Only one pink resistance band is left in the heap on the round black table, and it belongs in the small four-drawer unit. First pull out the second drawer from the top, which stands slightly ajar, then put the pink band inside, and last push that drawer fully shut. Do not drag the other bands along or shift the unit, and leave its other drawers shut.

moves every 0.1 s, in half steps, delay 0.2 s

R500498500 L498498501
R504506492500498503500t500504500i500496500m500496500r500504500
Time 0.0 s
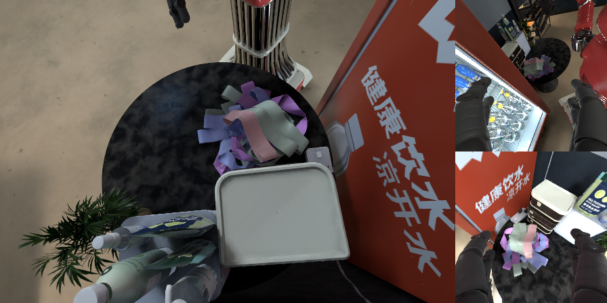C574 R480586348542568440428484432126t518426647i518574647m482574647r482426647e395598405 L597555426445557439450536579126t518574647i518426647m482426647r482574647e640586510

R510518480497494510500t500507500i500493500m500493500r500507500
R520536463496490518500t500510500i500490500m500490500r500510500
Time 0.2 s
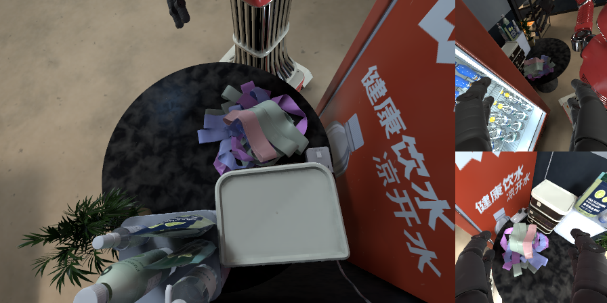C574 R480586348542568440429484432126t518426647i518574647m482574647r482426647e395598405 L597555426445557439450536579126t518574647i518426647m482426647r482574647e640586510

R528550447496486525500t500510500i500490500m500490500r500510500
R532556439494482529500t500509500i500490500m500490500r500510500
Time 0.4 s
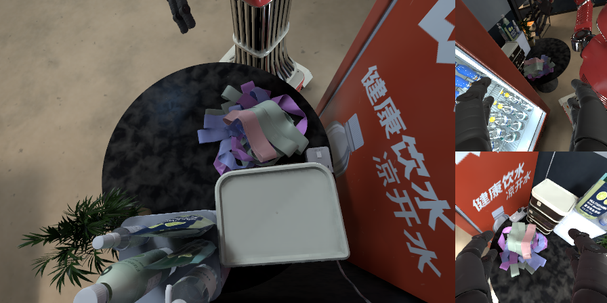C574 R481589345541569440431480430120t518432647i518568647m482568647r482432647e395598403 L596555426445557439450536579126t518574647i518426647m482426647r482574647e640586510

R534560435493482530500t500507500i500490500m500490500r500510500
R534560438493482530500t500505500i500489500m500489500r500511500
